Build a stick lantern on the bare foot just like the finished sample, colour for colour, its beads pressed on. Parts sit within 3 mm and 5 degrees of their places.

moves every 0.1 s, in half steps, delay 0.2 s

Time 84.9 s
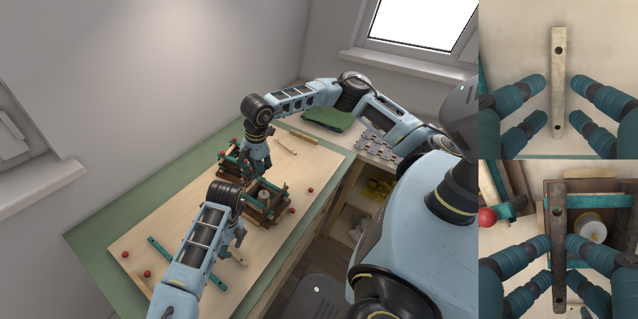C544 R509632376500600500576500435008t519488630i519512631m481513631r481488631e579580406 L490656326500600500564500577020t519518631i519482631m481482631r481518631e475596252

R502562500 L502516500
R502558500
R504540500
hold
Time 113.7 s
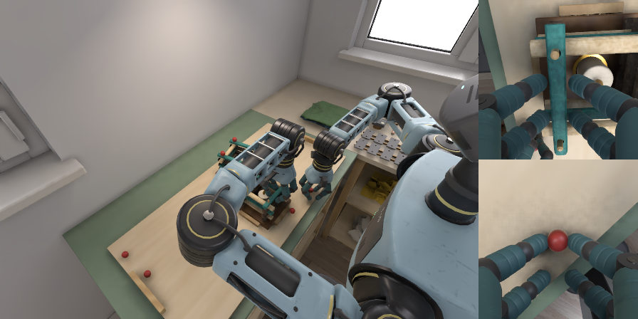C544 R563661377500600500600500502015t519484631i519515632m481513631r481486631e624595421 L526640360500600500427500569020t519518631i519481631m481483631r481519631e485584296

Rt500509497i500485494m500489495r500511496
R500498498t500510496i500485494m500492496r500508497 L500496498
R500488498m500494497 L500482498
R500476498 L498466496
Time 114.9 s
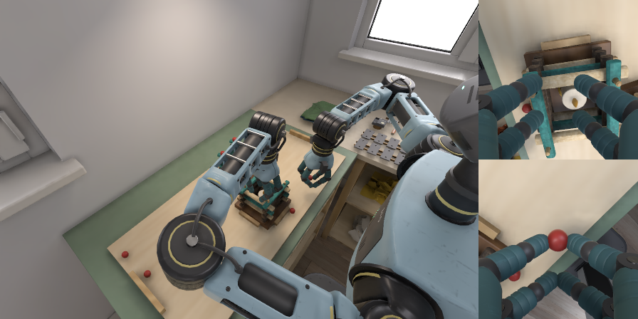C544 R557643377500600500600500503012t519486630i519514631m481505628r481493628e620587420 L510632355500600501437500578026t519521631i519479631m481479631r481521631e480583285

R372454496500494500500 L336524436500560502500
R372466496 L334526436498562502500
R378476497500496502500 L336524436500564502500
R394482498 L333526438500564502500
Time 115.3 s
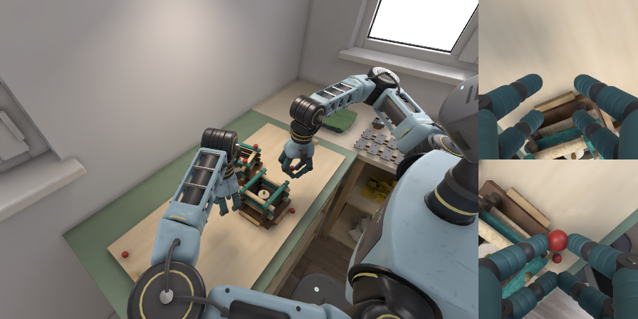C544 R539633377501600500600499507012t519486630i519514631m481505628r481493628e603582417 L484635345501600501463500593026t519521631i519479631m481479631r481521631e475587269

R420486497 L335524438500562502500
R444490499502498502500 L335524438500560504500
L335524438500556504500
R486498501 L335524440500552504500
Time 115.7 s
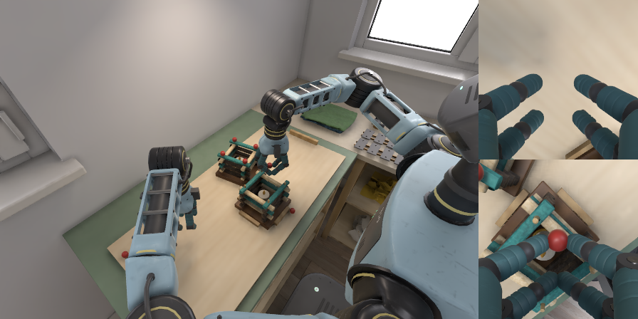C544 R521629377501600500600499508012t519486630i519514631m481505628r481493628e589580412 L458639336502600500496500600026t519521631i519479631m481479631r481521631e474590261

L345532443500544504500
R500500500500500502500 L363540450500536504500
L402546462500524504500
R504500500 L441546476500516504500
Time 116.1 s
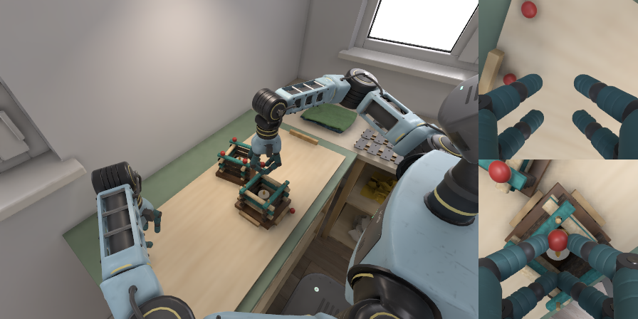C544 R517629377501600500600499509012t519486630i519514631m481505628r481493628e585580410 L432644326502600500525499597026t519521631i519479631m481479631r481521631e474593262

L473532490
hold
hold
hold
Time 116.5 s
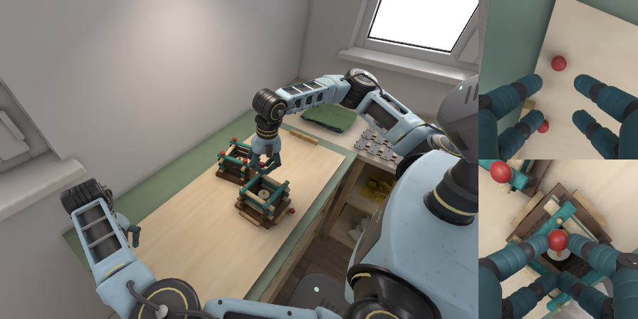C544 R517629377500600500600500509012t519486630i519514631m481505628r481493628e586580410 L419651321501600500536500593026t519521631i519479631m481479631r481521631e474596268

L504500500
hold
hold
hold
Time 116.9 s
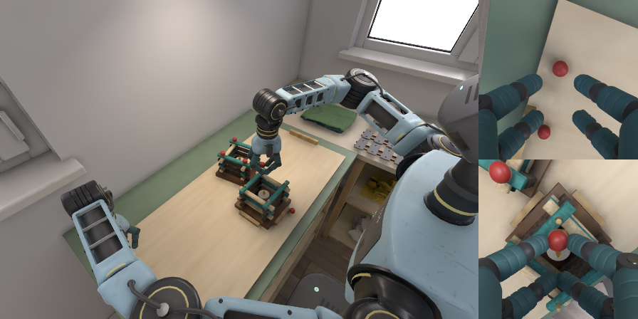C544 R517629377500600500600500509012t519486630i519514631m481505628r481493628e586580410 L418652321500600500536500593026t519521631i519479631m481479631r481521631e474596268

hold
hold
R504498502 L504496500
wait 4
R504508504 L504506500
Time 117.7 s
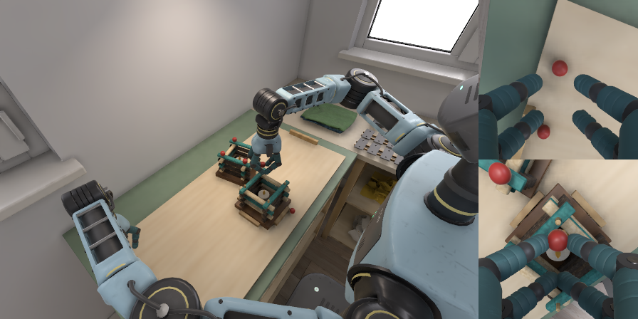C544 R517629377500600500600500509012t519486630i519514631m481505628r481493628e586580410 L418652321500600500536500593026t519521631i519479631m481479631r481521631e474596268

R504516508 L506514500
R503524510 L506526500
R502526508 L506536500
R502526506e500506502 L506538500
R502524502 L506536500
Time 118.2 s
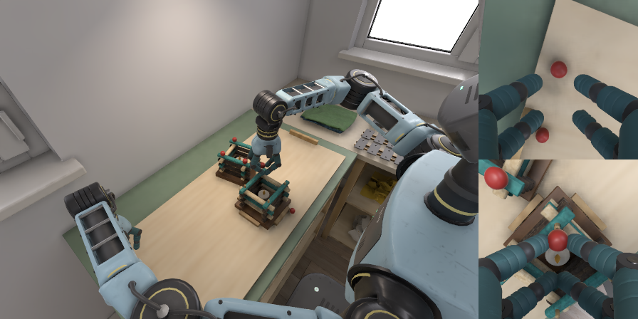C544 R517631378500600500600500509012t519486630i519514631m481505628r481493628e586581411 L419654321500600500536500593026t519521631i519479631m481479631r481521631e474597268

R502518502 L504530500
R502514500 L504524498
R502510500
hold
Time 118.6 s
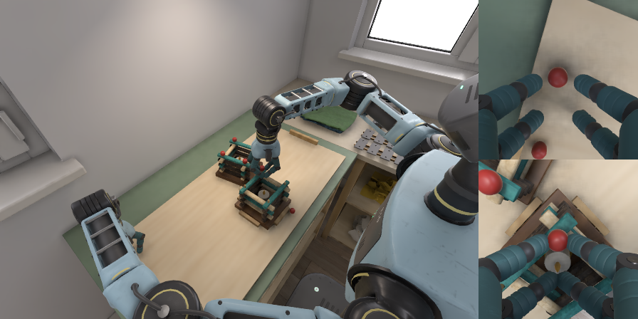C544 R517635379500600500600500509012t519486630i519514631m481505628r481493628e586582411 L419660322500600500536500593026t519521631i519479631m481479631r481521631e474599268

hold
hold
Rt500507498i500488496m500496498r500504498
Rt500502499i500496498m500499499r500501499
Rt500499500i500501500m500501500r500499500 L502498500
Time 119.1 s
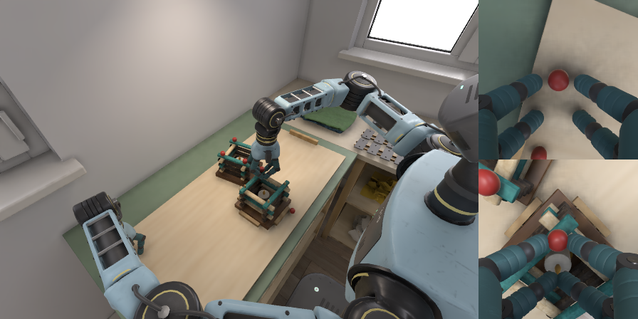C544 R517636379500600500600500509012t519486630i519514631m481505628r481493628e586582411 L419661321500600500536500593026t519521631i519479631m481479631r481521631e474600268

Rt500497500i500503500m500503500r500497500
Rt500495500i500505500m500505500r500495500
Rt500494500i500506500m500510502r500491502
Rt500497500i500504500m500511502r500491502
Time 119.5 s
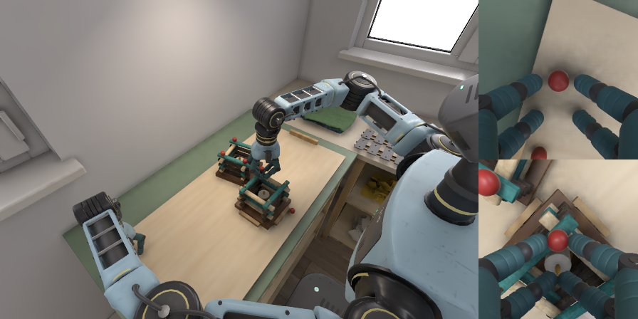C544 R517636379500600500600500509017t519483631i519516631m481507628r481491628e586582411 L419661321500600500536500593026t519521631i519479631m481479631r481521631e474600268

Rm500509502r500492502
R504496500m500506502
R504482500r500497501
R506466500
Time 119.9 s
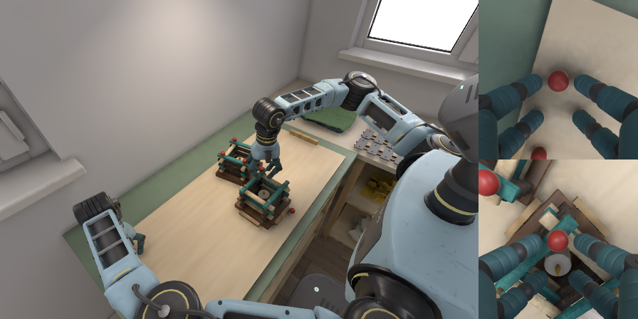C544 R517636379500600500600500509026t519479631i519521631m481518630r481481630e586582411 L419661322500600500536500593026t519521631i519479631m481479631r481521631e474600268

R522462501
R538472504
R538496504
R528518504 L504498500
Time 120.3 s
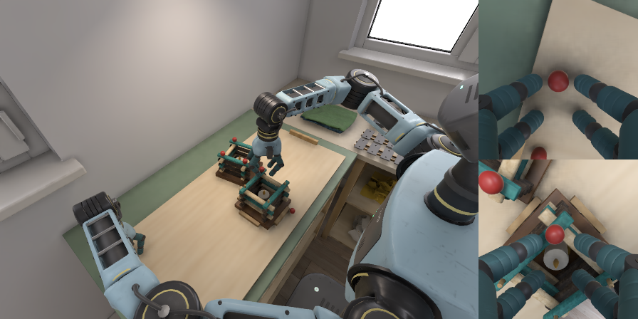C544 R518632379500600500600500509026t519479631i519521631m481520631r481480631e587581411 L419661321500600500536500593026t519521631i519479631m481479631r481521631e474600268

R514532501
R506532500
R504528500t500499501
R506526500
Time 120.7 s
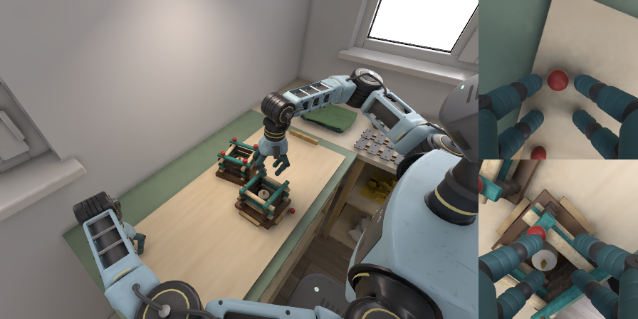C544 R522633379499600501600501509025t519480630i519521631m481520631r481480631e591581413 L419661321500600500536500593026t519521631i519479631m481479631r481521631e474600268

hold
Rt500498503
hold
hold
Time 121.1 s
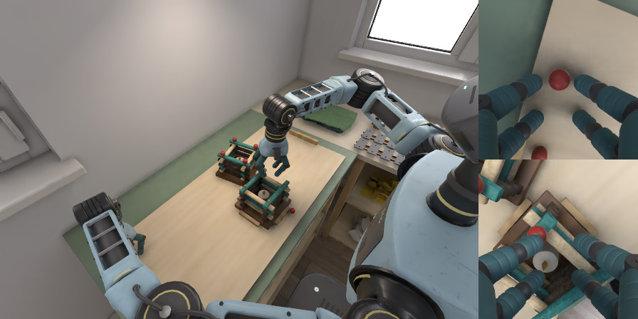C544 R522633379497600502600503509025t519480629i519521631m481520631r481480631e592581414 L419661321500600500536500593026t519521631i519479631m481479631r481521631e474600268

Rt500498503 Lt500495500i500506500m500505500r500494500
Rt500497503
Lt500495500i500506500m500505500r500494500
Rt500497503 Lt500495500i500505500m500505500r500494500
Lt500498500i500502500m500503500r500498500
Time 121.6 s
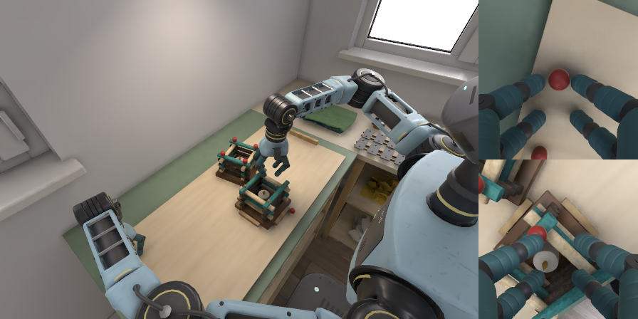C544 R522633379497600502600503509025t519480630i519521631m481520631r481480631e592581414 L419661321500600500536500593019t519517631i519483631m481482631r481518631e474600269

Rt500497503 Lt500497498i500506497m500505498r500495497
Lt500494497i500512495m500508496r500491496
Rt500496503 Lt500492496i500514494m500511495r500489495
R504522500 L502492502
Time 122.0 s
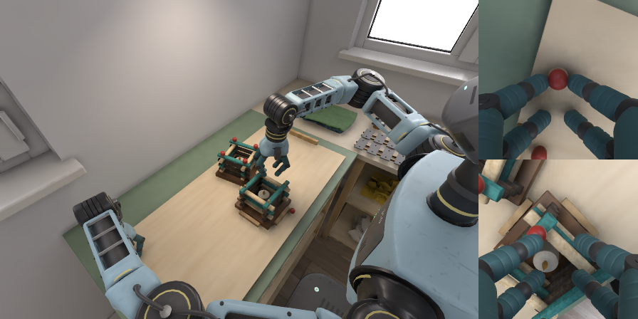C544 R522633379496600502600503509025t519480631i519521631m481520631r481480631e592581414 L419661321500600500536500593014t519515631i519485632m481486631r481513631e474600269

R504514500 L502478502t500491497i500514495r500494498
R504498500 L510466507m500505498r500495498
R504476500 L527458514i500514494
R510460497496496494500 L556456527500498500500i500515494r500495497
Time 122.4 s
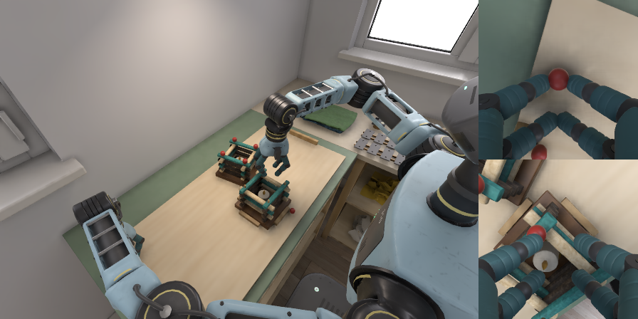C544 R522633379497600502600503509025t519479631i519521631m481520631r481480631e592581414 L419660321500600500536500593012t519514630i519486631m481493628r481506628e474600269

R519450487498488496500t500498500e498488496 L594454542r500494497e498474472
R534458472500472498500t500502498e510480499 L625454556
R553478455500452500500 L644452565500496498500
R565502446500430500500t500502498 L652454569
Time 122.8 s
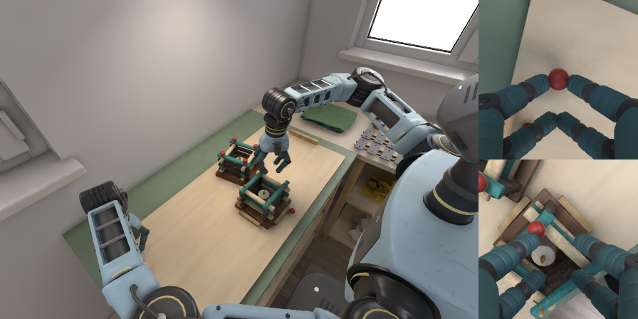C544 R523628379500600500599500511029t519476634i519521631m481520631r481480631e592580413 L426654325499600500536500593012t519514630i519486631m481493628r481505628e474597265

R574520438498414500500 L654454571500496498500
R574536438498404498500 L654454571500496498500
R572550438500398498500 L656454573500496498500
R567566444500398498500 L656454573500496498500
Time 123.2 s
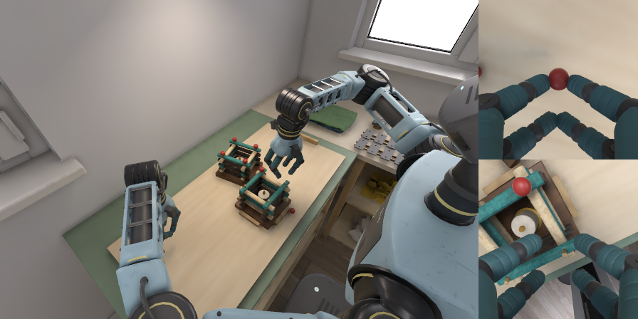C544 R532626371499600501591500542026t519479631i519521631m481520631r481480631e595579414 L448647336499600500534500594012t519514630i519486631m481493628r481505628e474593263

R559584449500404500500 L656454573500496498500
R548592461498422500500e500542508 L654454573500496498500e519472581
R534592472498450500500 L654452571500496498500
R521578483 L652454569500496498500
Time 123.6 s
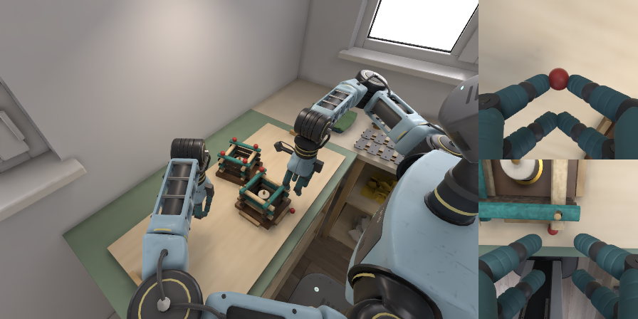C544 R542636362500600501556499583026t519479631i519521631m481520631r481480631e596584416 L472640347499600500532500595012t519514630i519486631m481493628r481505628e475590271

R513558491 L646456567
R506536494500498500500 L625464558500498498500
L596472544
R502508498 L562482528
